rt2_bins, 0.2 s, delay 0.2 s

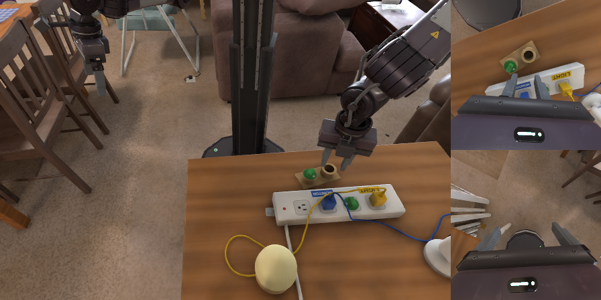R 327 -351 985, 19 -17 -97, -64 -77 0, 110. L 361 305 858, 0 0 -100, 6 100 0, 36. Base. Camera 798 171 1382, -61 -21 -77, -27 96 -5

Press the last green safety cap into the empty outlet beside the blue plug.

0 128 128 128 128 128 128 0 127 117 122 128 129 98 172 128 128 128
